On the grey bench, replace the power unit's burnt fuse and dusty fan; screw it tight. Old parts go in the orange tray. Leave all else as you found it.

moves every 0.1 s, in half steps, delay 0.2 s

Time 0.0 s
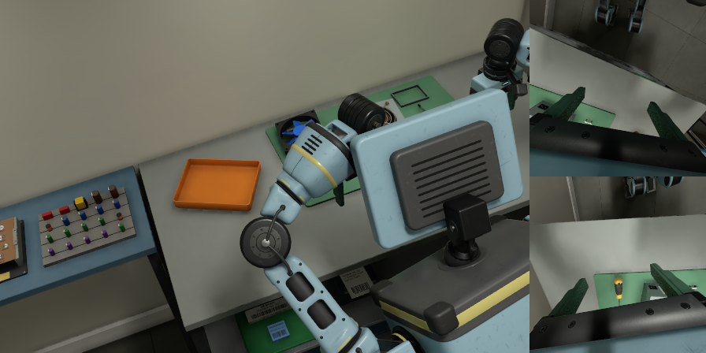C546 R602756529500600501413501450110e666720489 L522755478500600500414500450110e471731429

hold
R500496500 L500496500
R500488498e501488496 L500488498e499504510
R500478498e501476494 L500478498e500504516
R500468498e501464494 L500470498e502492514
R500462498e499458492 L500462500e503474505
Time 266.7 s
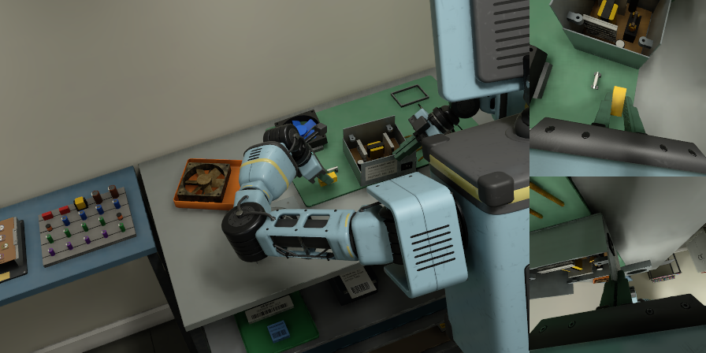C546 R549789537421559481524501403002e667753533 L504803532547586517533501406020e461747448

L500524502
L500516502
hold
hold
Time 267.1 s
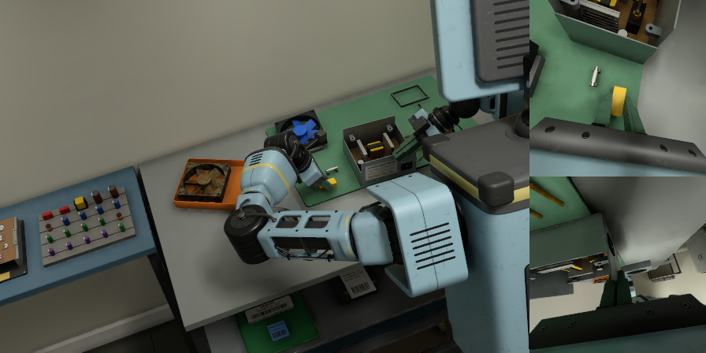C546 R549789537421559481524501403002e667753533 L504807532547586517533501406020e462748448

hold
hold
L500506500500500500512
hold
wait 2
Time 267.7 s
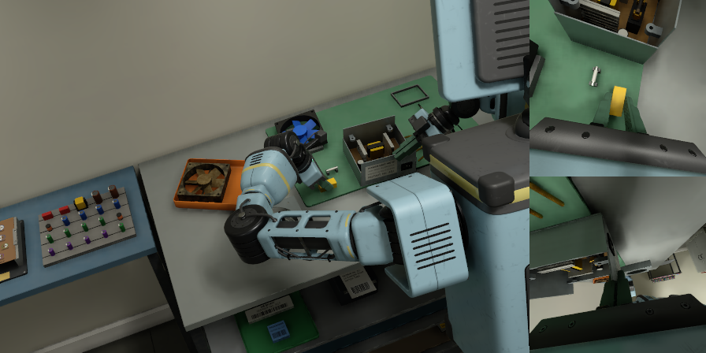C546 R549789537421559481524501403002e667753533 L504807532547587517533501406032e462749448

hold
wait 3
L500476502
L504450503
L515434508
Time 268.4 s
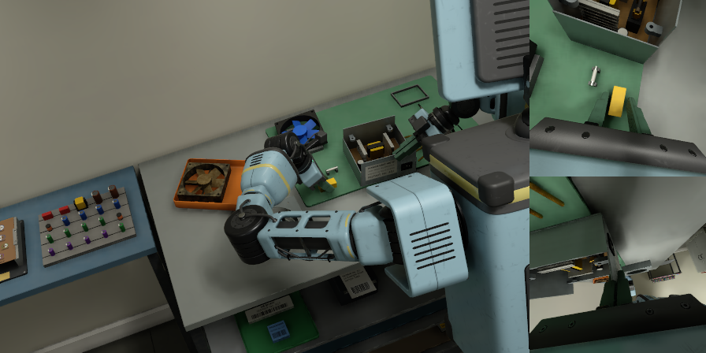C546 R549789537421559481524501403002e667753533 L504807532547586517533501406032e462749448

L534426515500502500500
L555426522500504500500
L575432527498506500500
L590454533498506500500
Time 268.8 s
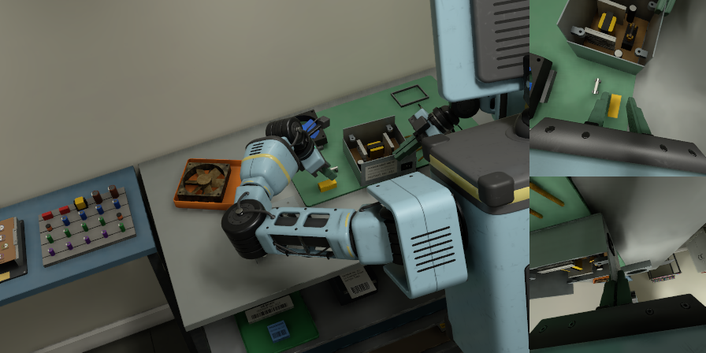C546 R549789537421559481524501403002e667753533 L509792534547586517533501405032e462744452

L602476537500508500484e536496572
L606494539500508500500
L600506538500506500500
L569526526498504500500
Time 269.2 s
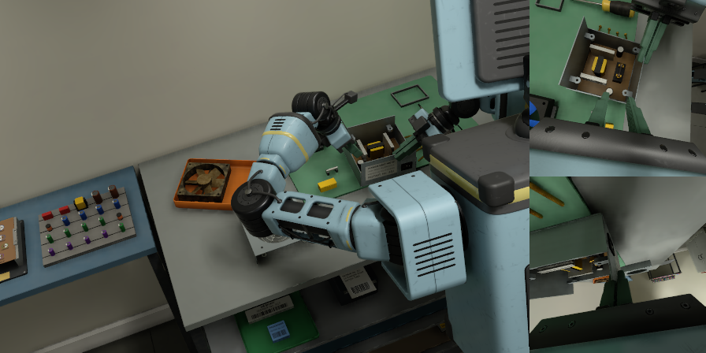C546 R549789537421559481524501403002e667753533 L529783541548587514527501404017e470743467

L536540513
L511532506
hold
L500502502
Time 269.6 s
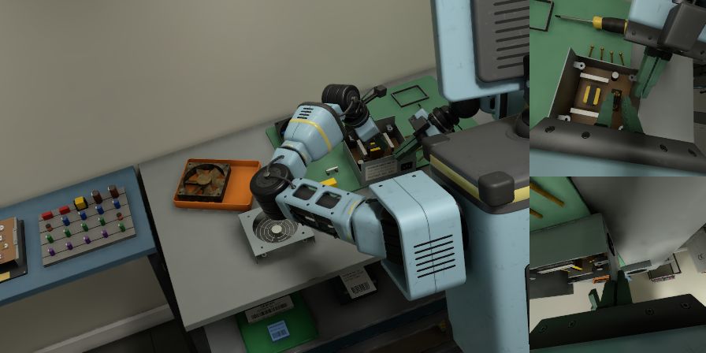C546 R549789537421559481524501403002e667753533 L542788546548587512525500403016e476746474

hold
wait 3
L498520500
L500538500
L500540500
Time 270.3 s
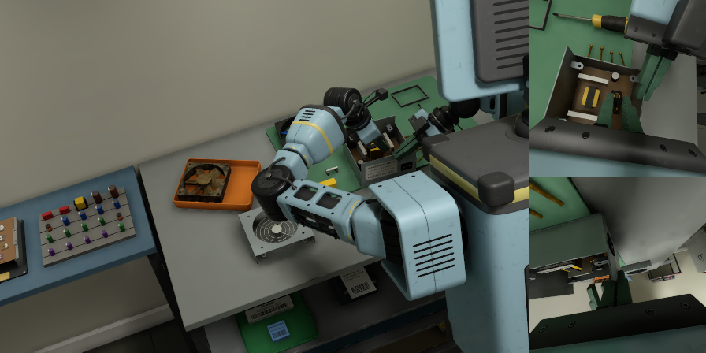C546 R549789537421559481524501403002e667753533 L543789546548587513525500403016e476747473

L500532502
L500528500
L500522500
L500512502
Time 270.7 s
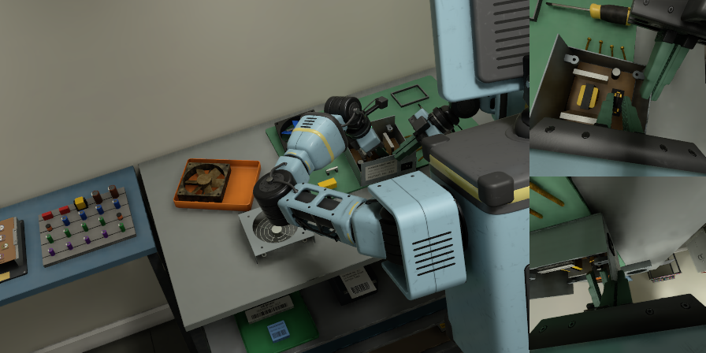C546 R549789537421559481524501403002e667753533 L543797545548587512525500403016e477750473

L500506502
hold
L500502502500500500484
hold
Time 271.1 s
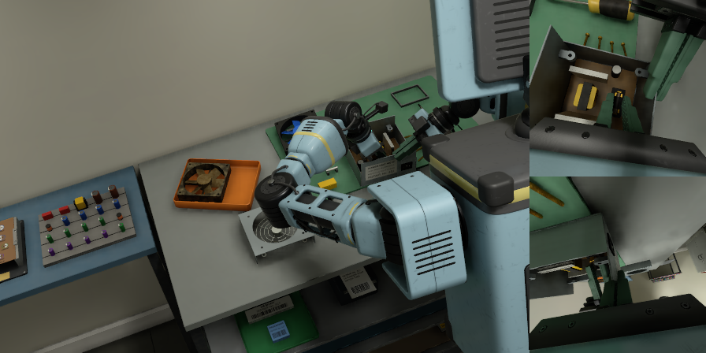C546 R549789537421559481524501403002e667753533 L543800545548587512525500403016e477751473

hold
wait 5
L498494502
L498490502
L498484502
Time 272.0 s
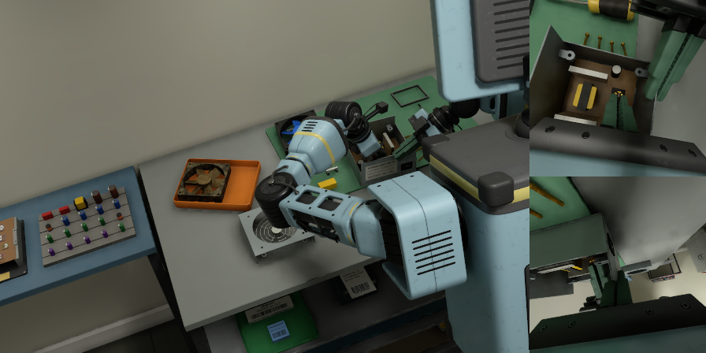C546 R549789537421559481524501403002e667753533 L543800545548587512525500403005e477751473

L500478502
L500472502
L500466502
L496486497
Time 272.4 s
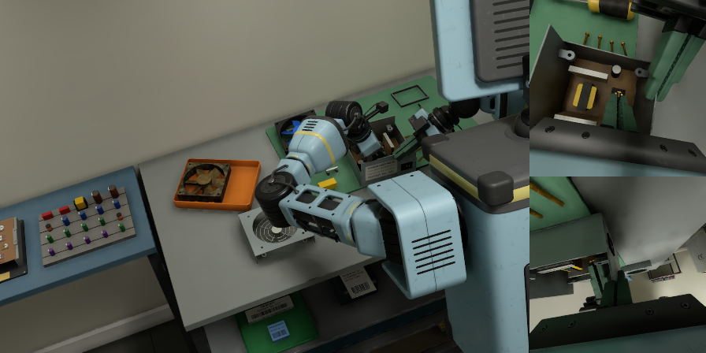C546 R549789537421559481524500403002e668753533 L543800545547587512525499403005e477751473

L500492500
L500494502
hold
hold
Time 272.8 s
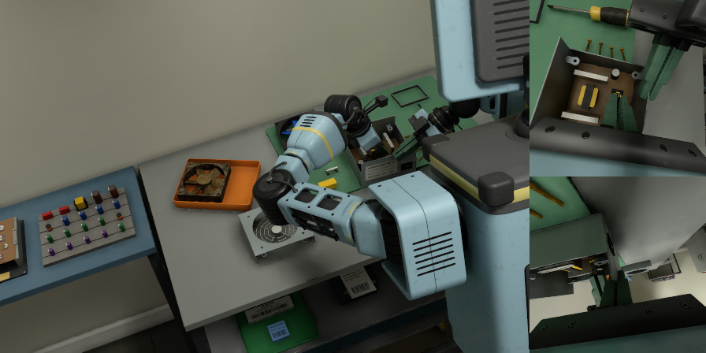C546 R549789537421559481524501403002e667753533 L543794545548587513525500403005e476749473

hold
hold
hold
L500504500
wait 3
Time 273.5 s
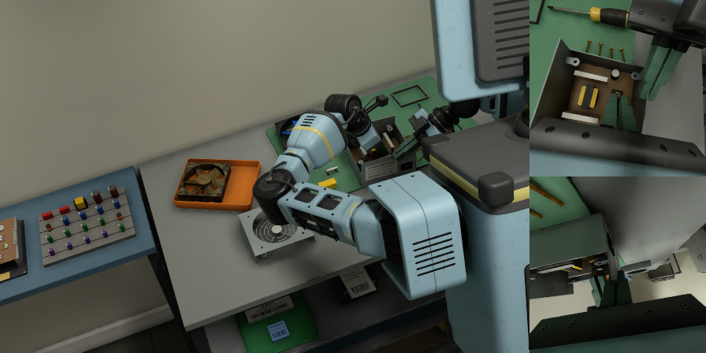C546 R549789537421559481524501403002e667753533 L543794545548587512525500403005e477749473

L496474501
L486448502500496500500
L453446501498486502500
L421462501495476503500
L393482499497466506500
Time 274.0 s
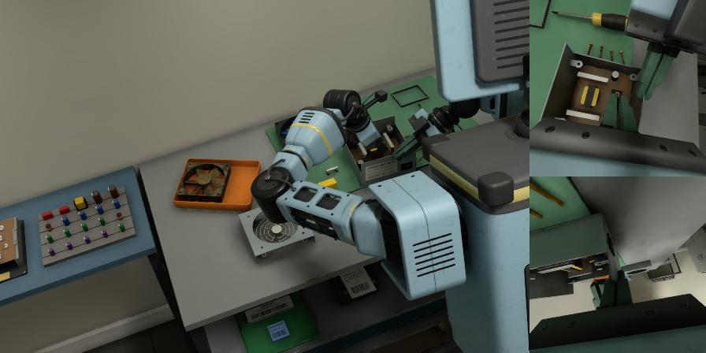C546 R549789537421559481524501403002e667753533 L541787545547587514528500404005e474745472

L377498501497460506500
L371510500497458504500e460482442
L369516500497458504500
L371520500499458504500
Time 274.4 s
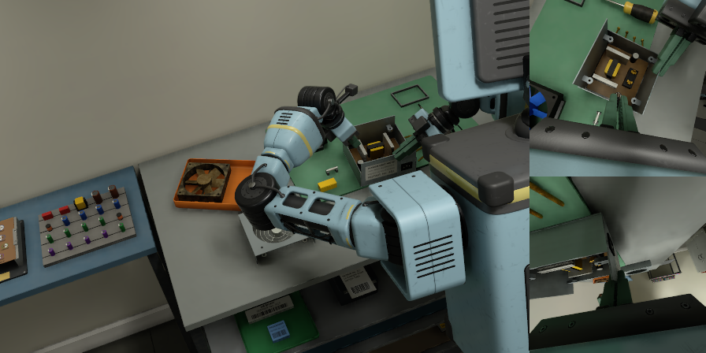C546 R549789537421559481524501403002e667753533 L520783545541589522548499413005e467742463

L373526500499460504500
L373528500500460502500
L373528500502458500500
L371528500504458501500
